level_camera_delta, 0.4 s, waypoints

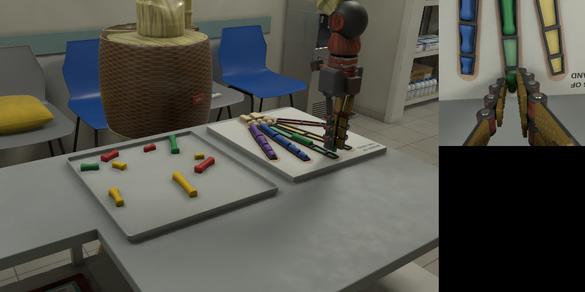R 279 411 977, 1 100 0, 84 0 55, 14. Base. Camera 1289, 1 40 91, 100 -2 0

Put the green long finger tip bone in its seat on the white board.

R501515501500500500486 B499501500
